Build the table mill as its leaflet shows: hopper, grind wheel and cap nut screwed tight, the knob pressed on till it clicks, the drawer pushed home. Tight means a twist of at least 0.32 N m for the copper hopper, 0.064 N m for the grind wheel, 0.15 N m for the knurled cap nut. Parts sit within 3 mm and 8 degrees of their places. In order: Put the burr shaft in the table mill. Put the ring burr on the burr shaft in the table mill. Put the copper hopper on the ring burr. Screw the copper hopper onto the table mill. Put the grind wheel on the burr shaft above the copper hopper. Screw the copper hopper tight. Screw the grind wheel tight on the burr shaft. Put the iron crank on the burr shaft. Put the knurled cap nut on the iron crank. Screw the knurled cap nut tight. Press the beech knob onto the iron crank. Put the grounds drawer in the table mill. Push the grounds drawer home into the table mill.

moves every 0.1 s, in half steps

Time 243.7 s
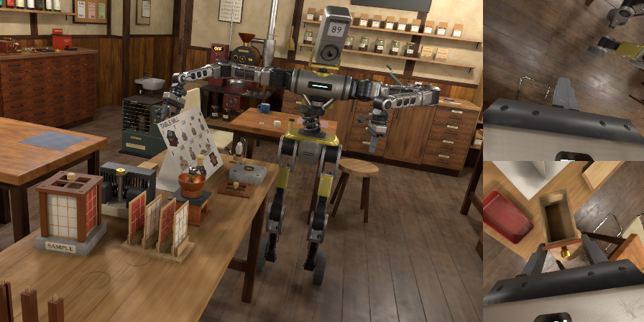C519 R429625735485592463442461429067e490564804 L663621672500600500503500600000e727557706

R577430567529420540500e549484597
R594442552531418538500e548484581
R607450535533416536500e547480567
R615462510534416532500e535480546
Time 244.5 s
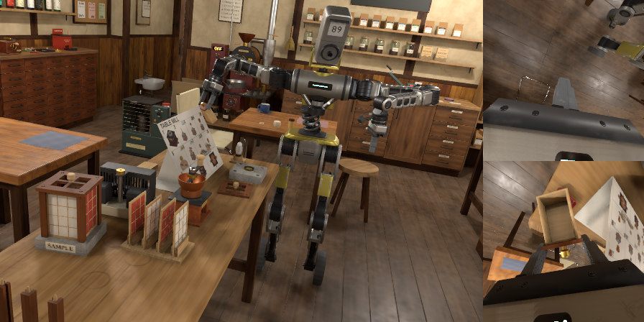C519 R472607740470594481563505423067e501557821 L664621672500600500503500600000e727557706

R605504429544418521500
R601506425543418519500
R601506425543418517500
R599510425545418515500
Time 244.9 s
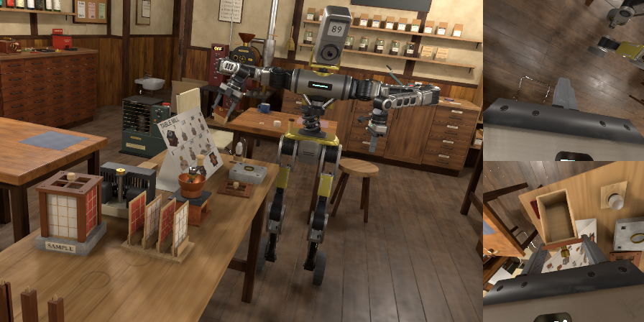C519 R491607726464593490590532471067e488562796 L664621672500600500503500600000e727556706

R597516425547418513500
R593524423549420511500e502540327
R591532424551420509500e525514332
R587542422551420507500e540496347
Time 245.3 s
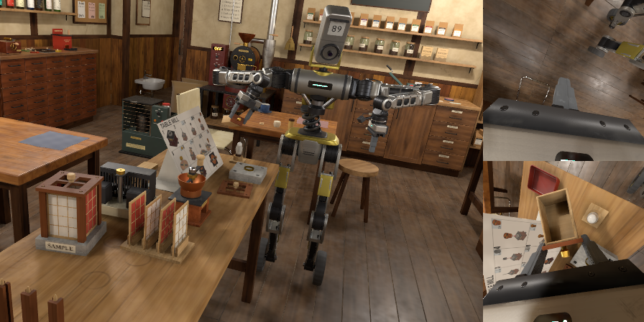C519 R514612708458591502580536547067e487570759 L663621672500600500503500600000e727556706

R581552422550420505500e551478362
R569558427550424501500e560460378
R558560434546432499500e565458395 Le500504500
R541548451534450498500e555468426
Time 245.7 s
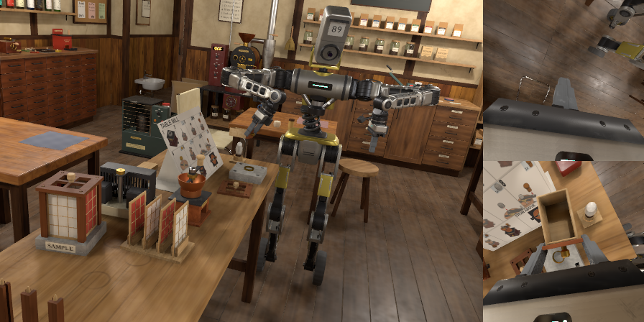C519 R529624692453587511540510591067e500564732 L664621672500600500503500600000e727557705

R524534468522468499500e543480451
R511518485510484497500e521488479
Re506496496
Le502496502
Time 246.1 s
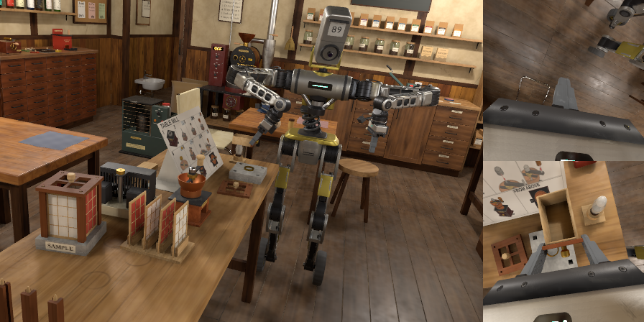C519 R532629688451587513526500597067e505561726 L664621672500600500503500600000e727557706

hold
R500500500500500500500
B500500501
B500500505
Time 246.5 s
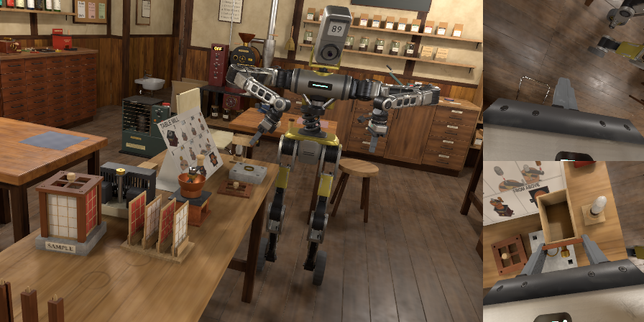C519 R532629688452587512526500597067e505560726 L664621672500600500503500600000e727556706

B500500513
B500500523
R502498498 L502500500 B500500533
B500500543
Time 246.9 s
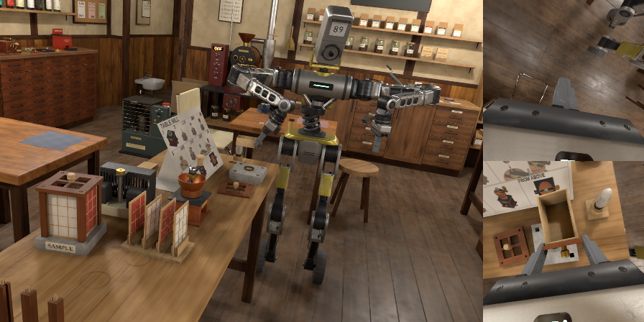C519 R536629684451587510521500598067e509560719 L669621674500600500498500600000e731556713

B500500551
R502500500 B500500558
L502500502 B500500565
R502500500 B500500571
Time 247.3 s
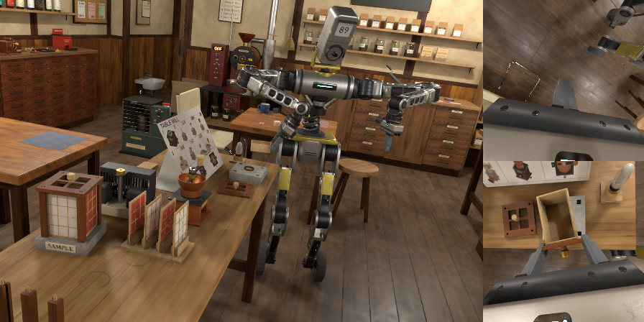C519 R555629671450587501503500600067e520560701 L686621686500600500480500598000e740557733

B500500575
B500500578
B500500581
B500500582
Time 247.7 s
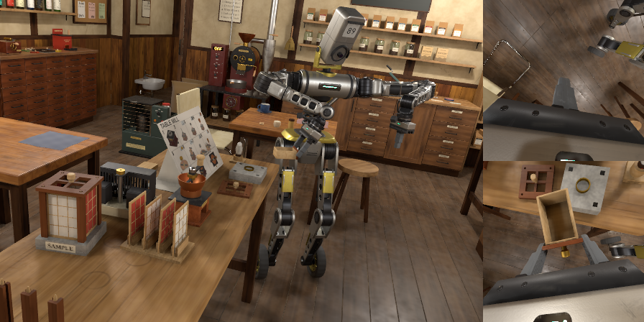C519 R581629659451587490480500598067e540560681 L705621704500600500458500591000e747557763

B500500582
B500500581
B500500578
B500500574
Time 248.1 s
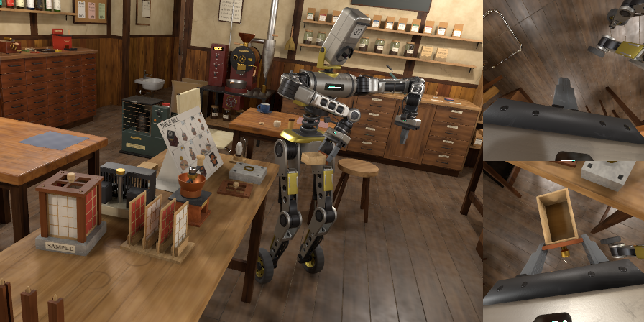C519 R610629654455587478457500590067e565560665 L720621728500600500437500578000e746557795

B500500570
B500500564
B500500557
B500500549
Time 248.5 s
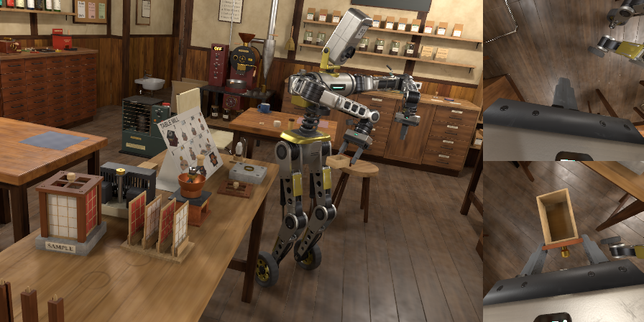C519 R633629655460587470440500580067e588560657 L727621749500600500423500564000e740557819

L500500498 B500500541
R498500500 B500500532
B500500522
B500500512
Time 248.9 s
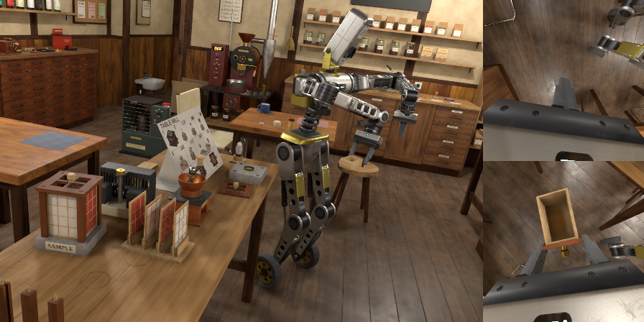C519 R644629657463587466433500574067e599560655 L729621759500600500418500557000e735557831

R498500498 L498500498 B501500502
B505500492
L500500498 B511500481
B518500471
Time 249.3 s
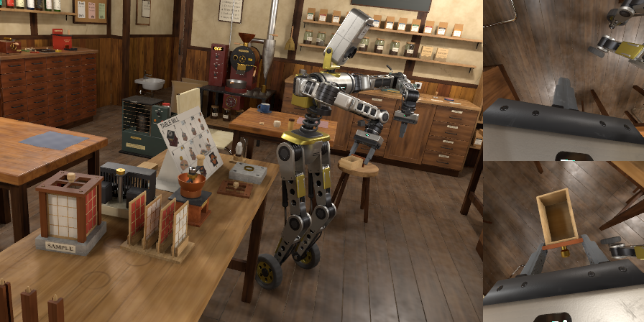C519 R644629656463587467434501575067e598560654 L730621756500600500418500558000e737556827

R500500498 L502500496 B524499461
B530498453
B535498444
R498502498500502502500 B539498437
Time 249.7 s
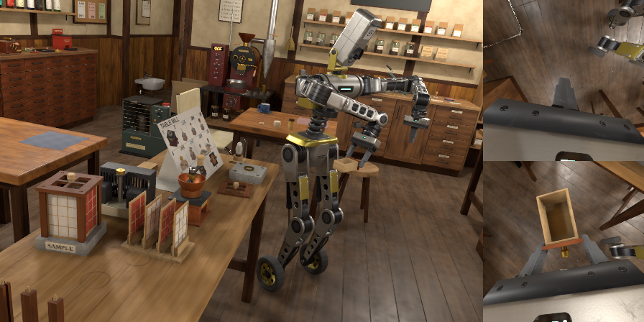C519 R635628643459587472444501583067e589560648 L734620731500600500427500568000e751556800

B543498431
B546497426
L498500498 B548496422
L498500498 B550496420
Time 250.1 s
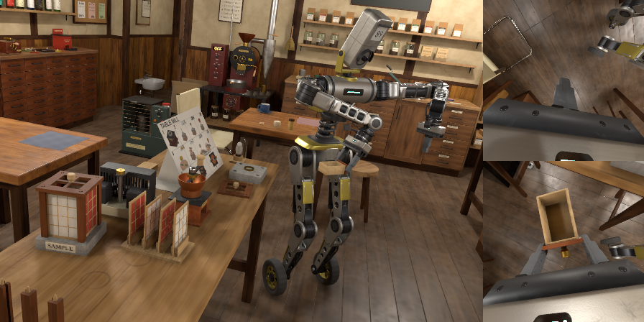C519 R618629627453586482465500594067e575560642 L734621691500600500444500583000e765556755

B550496419
B550496419
B549496420
B547497423
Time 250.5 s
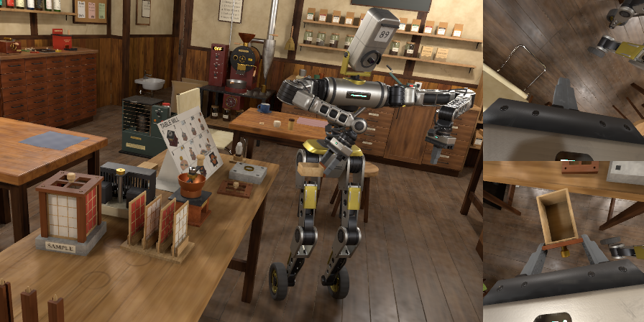C519 R595629614450586494488500599067e557560638 L723621648500600500465500594000e769556703

B544497428
B541498434
B537498440
B532498448
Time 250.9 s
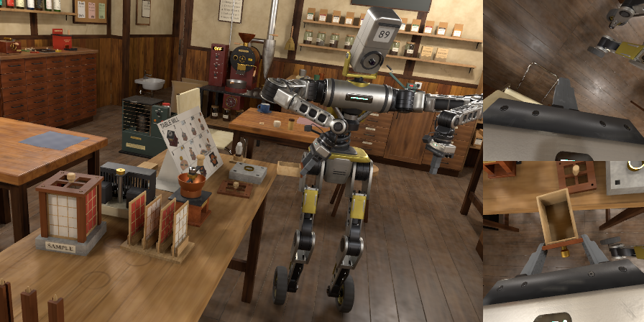C519 R576629608450586503506500600067e542560639 L708621618500600500483500598000e762556660

B527499457
R502498502 B521500466
L502500502 B515500475
R502498500 B508500486
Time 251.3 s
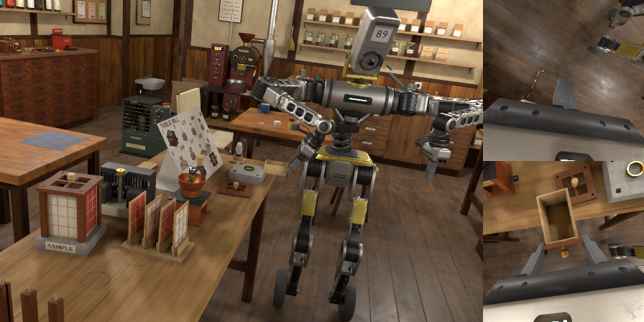C519 R563629606451586510519500598067e534560641 L695621599500600500495500600000e755556637

R500498500500498500500 L502500504 B504500495
R502498500 B509500499
L502500500 B521500499
B535500497
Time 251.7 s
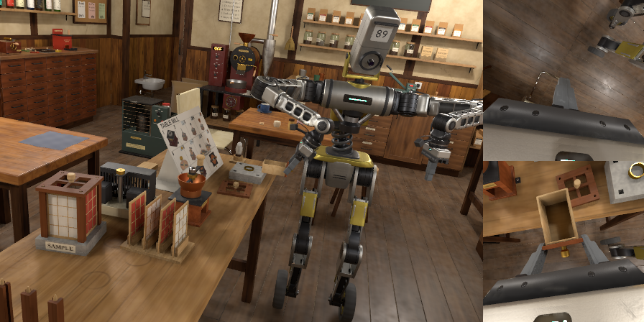C519 R562628603451586509519500598067e533560637 L694620595500600500496500600000e754556632

B546500496
B555500495
B561499495
B564499494
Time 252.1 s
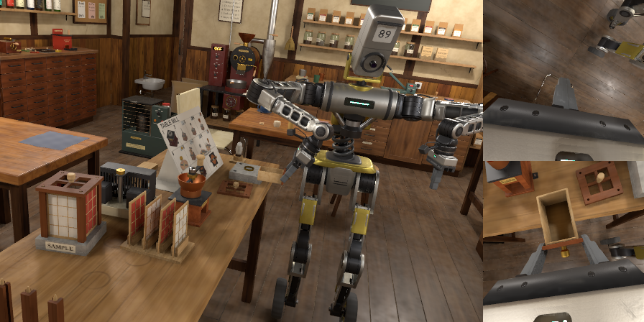C519 R556628581451586510520500598067e528560617 L688621572500600500498500600000e749556609

B565500494
B563500494
B558500495
B551500495
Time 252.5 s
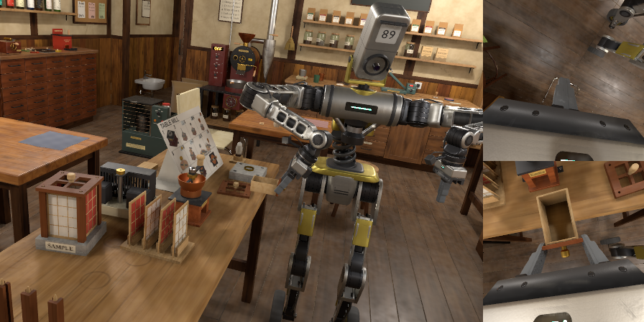C519 R549629556451586511522500598067e522560592 L681621544500600500499500600000e743556580

B542500496
B531500497
B518500499
hold
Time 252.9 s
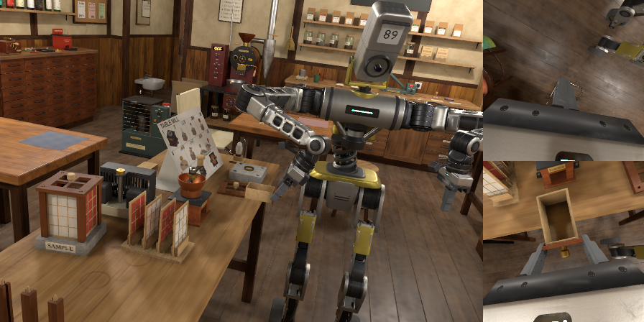C519 R546629543451586512523499597067e518560579 L677621530500600500500500600000e740556565

hold
hold
hold
hold
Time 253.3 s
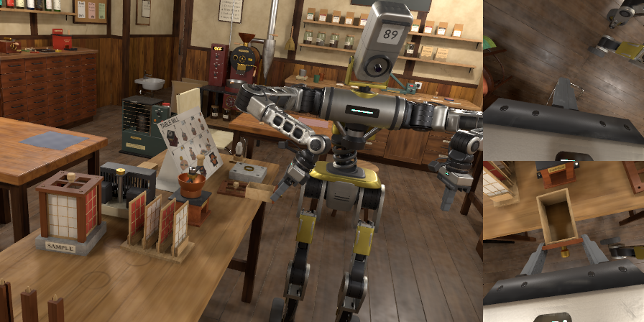C519 R546629543451586512523500597067e518560580 L677621530500600500500500600000e740556566

hold
hold
R480514507
R459532515
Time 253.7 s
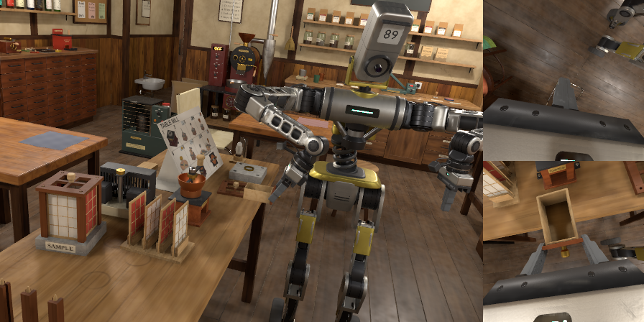C519 R543631544451586512523500597067e517561580 L678621530500600500500500600000e740556566

R434550525
R418560530500498500500
R414564532
R420562530
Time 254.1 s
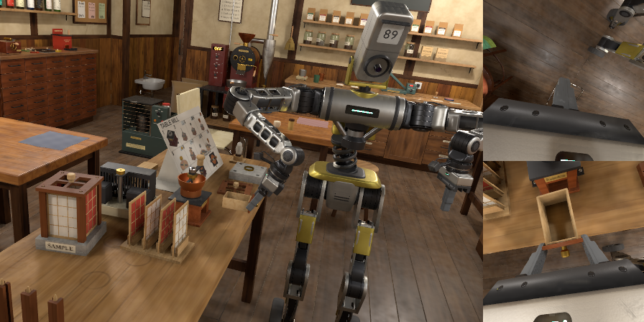C519 R526643550451587511522500597067e509565590 L677621530500600500500500600000e740556566

R438548524
R457532517
R478514507
R492504503
